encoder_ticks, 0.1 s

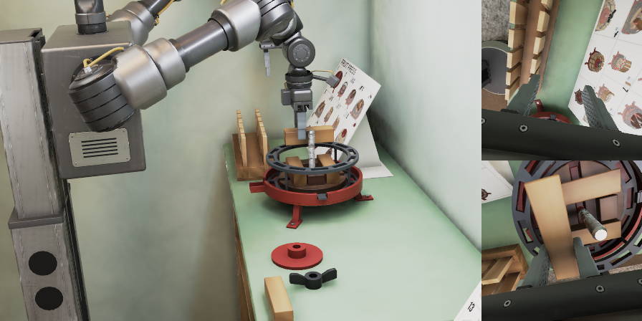R joints 112 -17 -116 69 -67 31 2, 528 81 180, 0 0 -100, -9 -100 0, 33. L joints 130 39 -133 89 -76 30 37, 552 401 271, 0 0 -100, 100 -8 0, 60. Torso joints 711. Base. Camera 141 -1444 676, 14 93 -34, 98 -17 -6
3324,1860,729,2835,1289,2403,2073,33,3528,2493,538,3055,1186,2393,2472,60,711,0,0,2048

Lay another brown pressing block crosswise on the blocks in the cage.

3316,1863,729,2843,1293,2389,2077,24,3529,2493,538,3056,1186,2393,2472,60,711,0,0,2048
